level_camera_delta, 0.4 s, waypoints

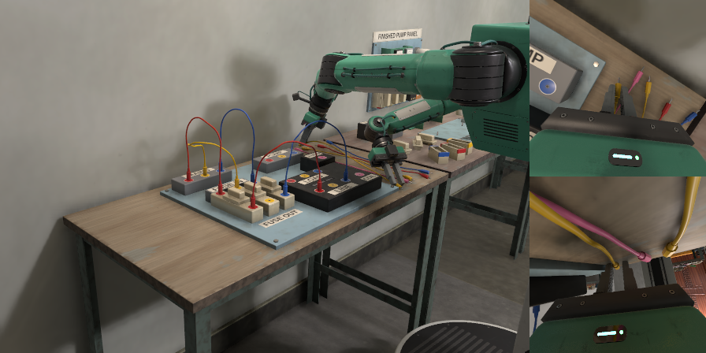R 427 555 1486, 21 62 -76, 96 1 28, 18. L 151 512 1785, -33 93 15, 40 -1 92, 11. Base. Camera 558, 1 34 94, 100 -2 0

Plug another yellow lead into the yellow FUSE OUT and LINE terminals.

R503505492500500500482 L501500500500500500489 B500500500
